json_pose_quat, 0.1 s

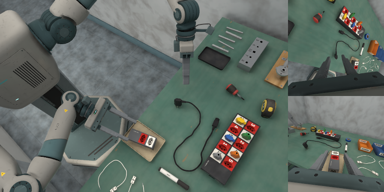R 491 203 110, 82 41 -39, 45 -89 0, 66. L 491 514 152, 35 -32 -88, 65 -60 47, 48. Camera 799 182 893, -43 18 -88, 63 76 -15
{"right": {"position": [0.491, 0.203, 0.110], "rotation": [0.126, -0.813, -0.192, -0.536], "gripper": 0.066}, "left": {"position": [0.491, 0.514, 0.152], "rotation": [0.224, 0.888, 0.390, 0.098], "gripper": 0.048}}

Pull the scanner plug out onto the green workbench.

{"right": {"position": [0.481, 0.198, 0.132], "rotation": [0.125, -0.812, -0.191, -0.537]}, "left": {"rotation": [0.224, 0.888, 0.389, 0.099]}}
